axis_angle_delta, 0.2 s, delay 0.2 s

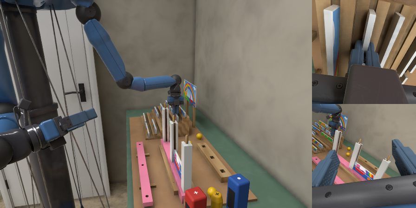R 403 -135 374, 21 98 7, 85 -22 48, 94. L 344 600 134, 0 0 -100, -77 -64 0, 8. Base. Camera 873 -495 581, -50 81 -29, 86 52 -3

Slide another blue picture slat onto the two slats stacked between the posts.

right position: 0.0 0.0 0.0
left position: 0.3 -0.4 3.0; gripper: 0.0
base: 0.0 0.0 0.0
